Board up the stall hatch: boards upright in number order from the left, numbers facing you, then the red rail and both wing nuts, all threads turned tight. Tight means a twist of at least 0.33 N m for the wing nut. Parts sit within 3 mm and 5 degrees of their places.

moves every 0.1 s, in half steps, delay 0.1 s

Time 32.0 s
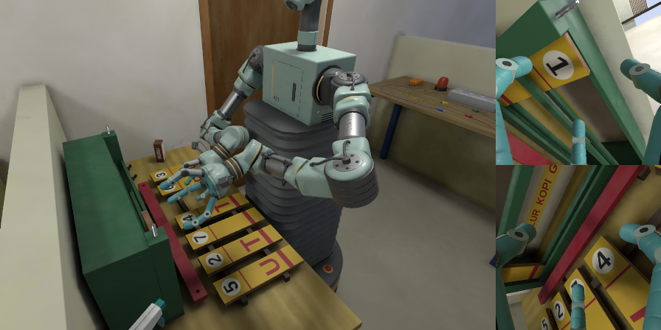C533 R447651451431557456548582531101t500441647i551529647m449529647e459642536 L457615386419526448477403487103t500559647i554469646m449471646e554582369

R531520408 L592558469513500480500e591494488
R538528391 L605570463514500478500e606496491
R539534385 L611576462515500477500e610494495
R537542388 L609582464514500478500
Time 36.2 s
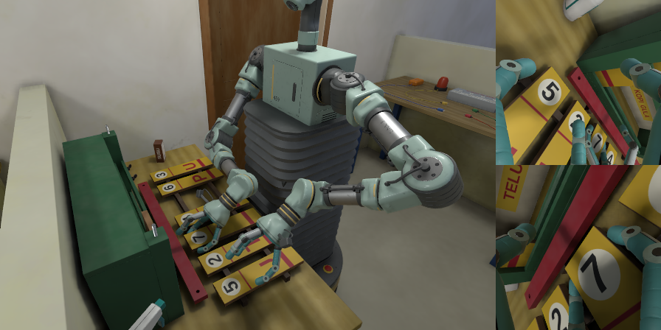C533 R455676414431557456548582531085t500441647i542520649m458520648e469636505 L498651371431557456452418469102t500559647i551470647m449471646e592582370

Re457440467
Re459436464
Re462428459
Re457410448
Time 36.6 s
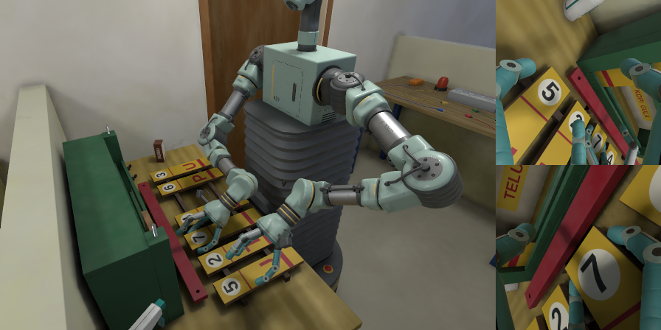C533 R455676414431557456548582531085t500441647i542520649m458520648e464630502 L498651371431557456452418469102t500559647i551470647m449471646e592582370

R499484504500500500500e456404447
R498464506501500498500
R502430508502500497500
R505394508503500495500
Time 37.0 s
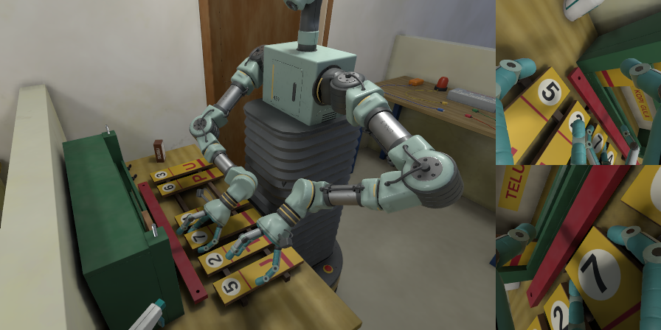C533 R455675414431557456548582531085t500441647i542520649m458520648e458618495 L498651371431557456452418469102t500559647i551470647m449471646e592582370

R510368511504500493500e466450497
R516352513504500493500
R525348516505500492500e474440485
R535350523505500492500e481440481
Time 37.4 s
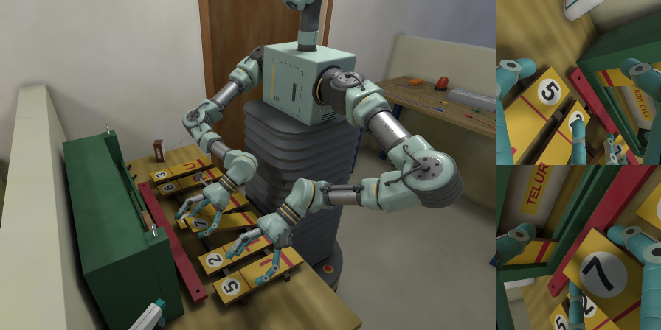C533 R457657415433560457551580532085t500441647i542520649m458520648e452611495 L498651372431557456452418469102t500559647i551470647m449471646e592582370

R544352528505500492500e487432472
R550354533504500493500e486390460
R545354529503500495500e480332454 L495500508
R532350523500500500500e482286457 L482504520
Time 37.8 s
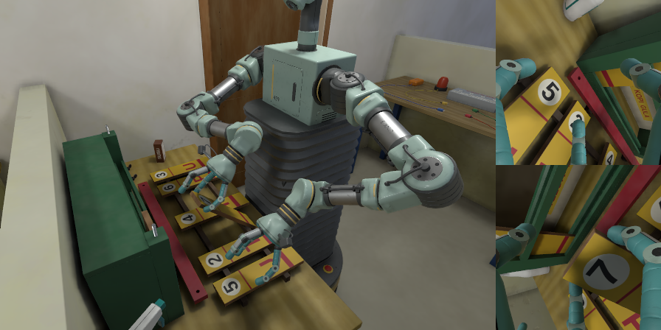C533 R464632420436565459555576535085t500441647i542520649m458520648e448593489 L498651371431557456452418469102t500559647i551470647m449471646e592582370

R504356527498500506500 L463510535
R469370537495502511500e470334521 L442516553
R435390553490502515500e457372555 L426524566
R409408567487502520500e442412582 L417532577
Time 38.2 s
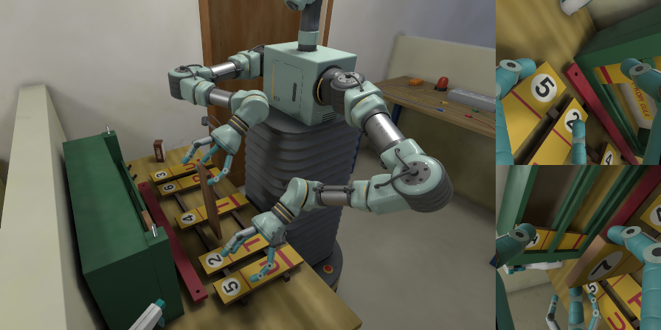C533 R464610424434562458552578534085t500441647i542520649m458520649e444564490 L492653377431557456452418469102t500559647i551470647m449471646e581587369

R396424575486500522500e436452599 L415538579
R391432579485500523500e434486609 L420546575
R391434579485500523500e430508622 L431546565
R390434581484502525500 L446542551
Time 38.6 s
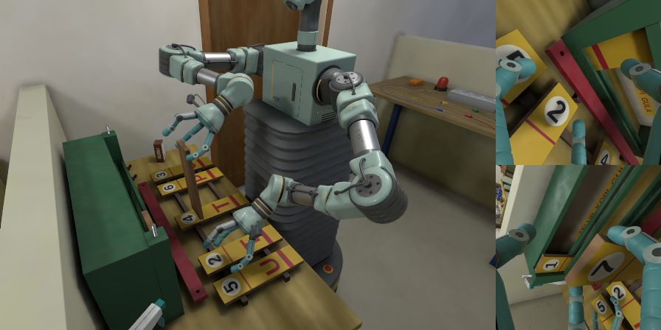C533 R447598435428551453543586527086t500441647i542520649m458521649e433557507 L478660388431557456452418469102t500559647i551470647m449471646e562597371

R390436581485502523500 L464530536
R390436581484502525500 L481516521
R390436581485500523500
R390436581485500526500e467538653
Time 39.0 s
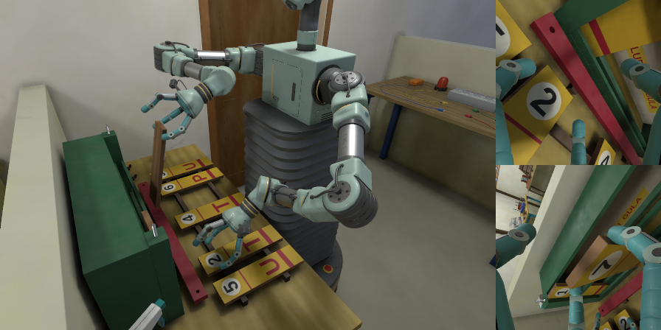C533 R431589445422539450533592520086t500441647i542520649m458521649e426560523 L472665393431557456452418469102t500559647i551470647m449471646e557601374

R389436583485500526500
R389438583485502526500
R387438574483502527500
R385444556481500528500
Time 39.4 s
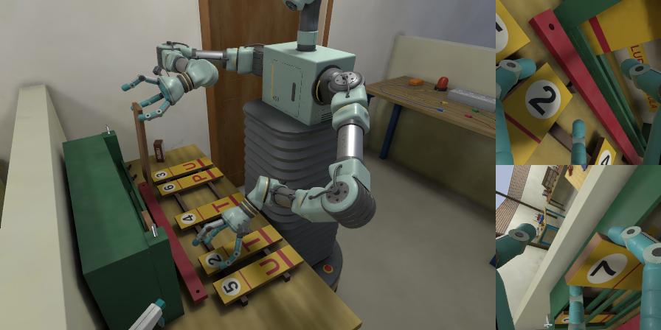C533 R410578460418522448519598512086t500441647i542521649m458521649e422564553 L472665394431557456452418469102t500559647i551470647m449471646e556601374

R387454531480500530500
R391470496481500533500
R406484472483500530500
R427494465486500525500
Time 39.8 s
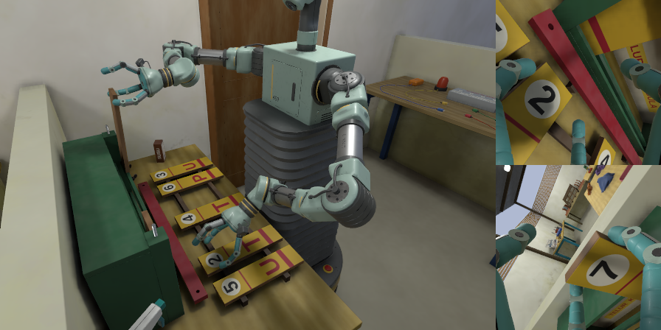C533 R392571464415504447503600501086t500441647i542521649m458521649e423568562 L472665394431557456452418469102t500559647i551470647m449471646e556601374

R450498470
R466498478495500508500
R475498484
R477500485e498496482
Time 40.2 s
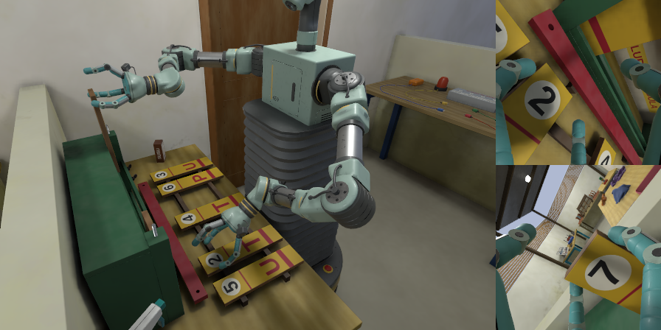C533 R383571459415494447495600497086t500441647i542521649m458521649e423570560 L472665394431557456452418469102t500559647i551470647m449471646e556601374

R482500488
R488498492
hold
L502498501
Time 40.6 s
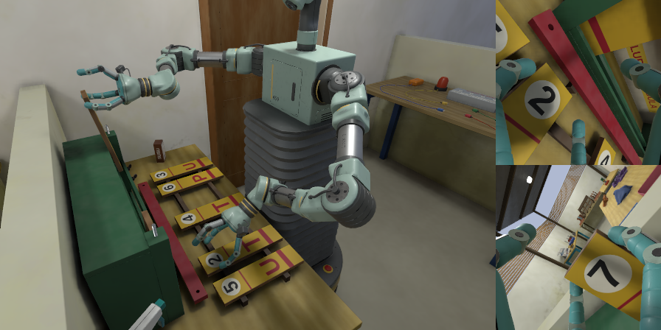C533 R380571457415494447495600496086t500441647i542521649m458521649e422569558 L472665394431557456452418469102t500559647i551470647m449471646e556601374

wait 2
R503496499499500502500
hold
L501498498
hold
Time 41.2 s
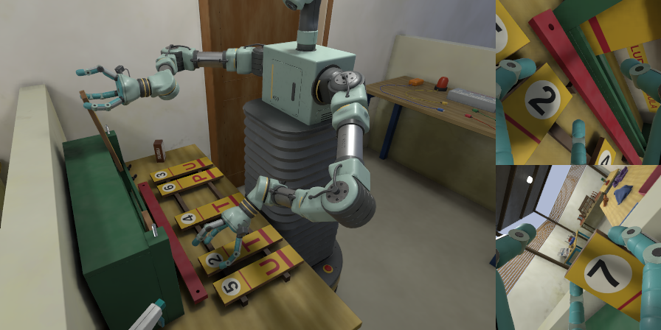C533 R380571457416493447494600496086t500441647i542521649m458521649e422569558 L472665394431557456452418469102t500559647i551470647m449471646e556601374

hold
hold
R506508506492500512500
R512520510487498520500
R517532514487498520500
